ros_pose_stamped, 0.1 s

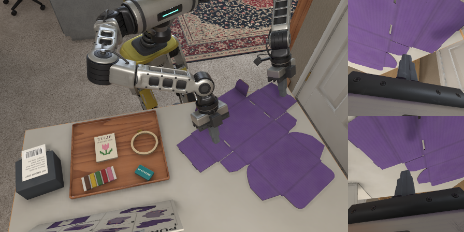R 573 -153 89, 44 -1 -90, 14 99 6, 0. L 574 189 89, 43 0 -90, -12 99 -6, 0. Base. Camera 858 -523 822, -49 35 -80, 59 80 -2
right_pose: {position: {x: 0.5732, y: -0.1534, z: 0.0888}, orientation: {x: 0.073, y: 0.972, z: 0.013, w: 0.223}}
right_gripper: {position: 0.0000}
left_pose: {position: {x: 0.5743, y: 0.1888, z: 0.0888}, orientation: {x: -0.065, y: 0.973, z: -0.016, w: 0.222}}
left_gripper: {position: 0.0000}
base: {forward: 0.0000, left: 0.0000, turn_left: 0.000}

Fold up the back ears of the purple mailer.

right_pose: {position: {x: 0.6128, y: -0.1790, z: 0.0774}, orientation: {x: 0.077, y: 0.968, z: -0.005, w: 0.238}}
left_pose: {position: {x: 0.6145, y: 0.2137, z: 0.0775}, orientation: {x: -0.069, y: 0.969, z: 0.005, w: 0.236}}
base: {forward: -0.0001, left: 0.0000, turn_left: 0.000}
